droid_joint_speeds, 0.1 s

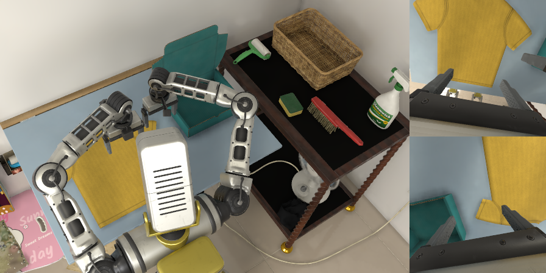R joints 130 36 -116 88 -59 91 -137, 465 -194 154, 0 0 -100, -2 100 0, 104. L joints 125 7 -95 78 -56 97 -108, 399 -26 201, 0 0 -100, 0 -100 0, 106. Torso joints 218. Base. Camera -394 256 1460, 45 -35 -82, -53 -85 7

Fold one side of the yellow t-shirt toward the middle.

[-0.16, -0.04, -0.03, -0.10, -0.09, -0.11, -0.07, 0.13, -0.08, -0.05, -0.01, 0.36, -0.04, -0.26, 0.32, 0.14, 0.000, 0.000, 0.000, 0.00]
